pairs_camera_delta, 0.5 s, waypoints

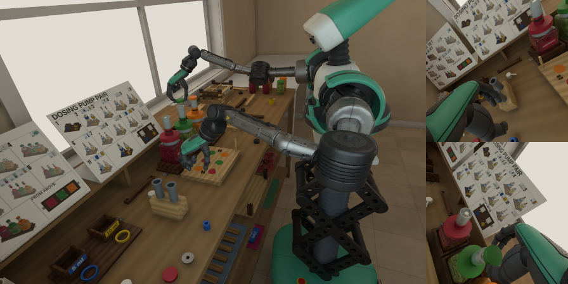R -159 -204 1189, 12 86 49, -98 17 -6, 36, tips 15 19 124, 24 69 125, 6 70 126, -10 43 56, -22 42 51. L -51 79 829, 11 87 49, 96 3 -28, 38, tips 15 -20 125, 24 -73 125, 7 -73 126, -10 -40 66, -21 -39 60. Base. Camera 670, -10 -87 -48

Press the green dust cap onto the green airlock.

R: position x=-1 y=+12 z=+2 rotation rx=+1.6 ry=-0.9 rz=+2.3 grip=-15 thumb thumb_x=+3 thumb_y=+27 thumb_z=-7 index index_x=-2 index_y=-13 index_z=-4 middle middle_x=+0 middle_y=-13 middle_z=-4 ring ring_x=+0 ring_y=+0 ring_z=+0 little little_x=+1 little_y=-1 little_z=+1 | L: position x=+0 y=+0 z=+0 grip=+1 thumb thumb_x=+0 thumb_y=+0 thumb_z=+0 index index_x=+0 index_y=+0 index_z=+0 middle middle_x=+0 middle_y=+0 middle_z=+0 ring ring_x=+0 ring_y=+0 ring_z=+0 little little_x=+0 little_y=+0 little_z=+0 | base forward=+0 left=+0 turn_left=+0.0
